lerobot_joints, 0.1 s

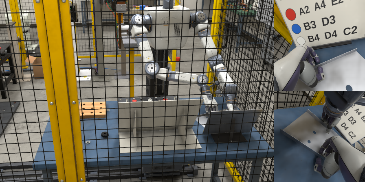R joints 41 -2 -71 67 4 -67 65, 561 103 -3, 1 0 -100, 100 9 1, 5, tips 17 32 107, 18 62 107, 6 44 74, -10 41 66, -21 39 60. L joints 39 9 -29 50 28 -41 26, 713 117 -1, 3 -34 -94, -100 -9 0, 5, tips 18 -32 106, 18 -61 107, 6 -43 73, -10 -40 66, -21 -39 60. Torso joints 805. Base. Camera 1984 -816 910, -87 27 -42, 29 96 0
{"right_j1.pos": 40.9, "right_j2.pos": -1.8, "right_j3.pos": -70.9, "right_j4.pos": 66.6, "right_j5.pos": 4.3, "right_j6.pos": -66.7, "right_j7.pos": 65.2, "right_grip.pos": 6, "right_thumb_x.pos": 17.2, "right_thumb_y.pos": 32.2, "right_thumb_z.pos": 106.6, "right_index_x.pos": 18.3, "right_index_y.pos": 61.8, "right_index_z.pos": 107.3, "right_middle_x.pos": 6.3, "right_middle_y.pos": 43.5, "right_middle_z.pos": 74.1, "right_ring_x.pos": -10.0, "right_ring_y.pos": 40.6, "right_ring_z.pos": 65.8, "right_little_x.pos": -20.9, "right_little_y.pos": 39.0, "right_little_z.pos": 59.6, "left_j1.pos": 39.0, "left_j2.pos": 8.5, "left_j3.pos": -29.0, "left_j4.pos": 49.5, "left_j5.pos": 27.8, "left_j6.pos": -41.4, "left_j7.pos": 26.0, "left_grip.pos": 5, "left_thumb_x.pos": 17.8, "left_thumb_y.pos": -32.4, "left_thumb_z.pos": 106.2, "left_index_x.pos": 18.4, "left_index_y.pos": -61.4, "left_index_z.pos": 107.4, "left_middle_x.pos": 6.2, "left_middle_y.pos": -43.2, "left_middle_z.pos": 73.4, "left_ring_x.pos": -10.0, "left_ring_y.pos": -40.4, "left_ring_z.pos": 65.7, "left_little_x.pos": -21.5, "left_little_y.pos": -39.3, "left_little_z.pos": 59.6, "t1.pos": 804.6, "forward.pos": 0.0, "left.pos": 0.0, "turn_left.pos": 0.0}

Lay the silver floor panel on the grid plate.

{"right_j1.pos": 41.1, "right_j2.pos": -1.8, "right_j3.pos": -71.1, "right_j4.pos": 66.3, "right_j5.pos": 4.5, "right_j6.pos": -66.4, "right_j7.pos": 65.3, "right_grip.pos": 6, "right_thumb_x.pos": 17.6, "right_thumb_y.pos": 32.1, "right_thumb_z.pos": 105.9, "right_index_x.pos": 18.1, "right_index_y.pos": 62.1, "right_index_z.pos": 107.8, "right_middle_x.pos": 6.2, "right_middle_y.pos": 43.5, "right_middle_z.pos": 74.2, "right_ring_x.pos": -10.0, "right_ring_y.pos": 40.6, "right_ring_z.pos": 65.4, "right_little_x.pos": -20.9, "right_little_y.pos": 39.0, "right_little_z.pos": 59.1, "left_j1.pos": 38.9, "left_j2.pos": 8.5, "left_j3.pos": -29.1, "left_j4.pos": 49.1, "left_j5.pos": 27.8, "left_j6.pos": -41.2, "left_j7.pos": 25.9, "left_grip.pos": 6, "left_thumb_x.pos": 17.7, "left_thumb_y.pos": -31.9, "left_thumb_z.pos": 105.8, "left_index_x.pos": 18.1, "left_index_y.pos": -61.2, "left_index_z.pos": 107.8, "left_middle_x.pos": 6.1, "left_middle_y.pos": -43.7, "left_middle_z.pos": 74.5, "left_ring_x.pos": -10.2, "left_ring_y.pos": -40.2, "left_ring_z.pos": 65.4, "left_little_x.pos": -21.5, "left_little_y.pos": -39.5, "left_little_z.pos": 59.7, "t1.pos": 803.9, "forward.pos": 0.0, "left.pos": -0.1, "turn_left.pos": 0.0}
